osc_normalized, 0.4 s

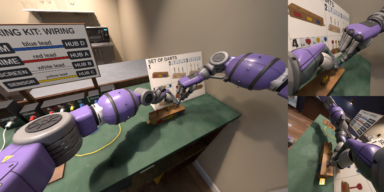R 445 -371 113, 5 16 -99, 31 94 17, 0, tips 16 36 125, 17 53 126, 6 45 63, -10 43 56. L 454 -359 77, -46 -67 -58, -83 56 0, 0, tips 12 -44 124, 17 -52 125, 6 -44 67, -10 -41 60. Base. Head -24 38. Camera 170 -34 429, 72 -32 -62, -41 -91 0

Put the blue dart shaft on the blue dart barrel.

[0.000, 0.005, -0.020, 0.000, 0.000, 0.000, 1.00, 0.000, 0.000, 0.000, 0.000, 0.000, 0.000, 0.000, 0.000, 0.000, 0.000, 0.000, 0.000, 0.000, 0.000, 0.000, 0.000, 0.000, 0.000, 1.00, 0.000, 0.000, 0.000, 0.000, 0.000, 0.000, 0.000, 0.000, 0.000, 0.000, 0.000, 0.000, 0.000, 0.000, 0.000, 0.000, 0.000]
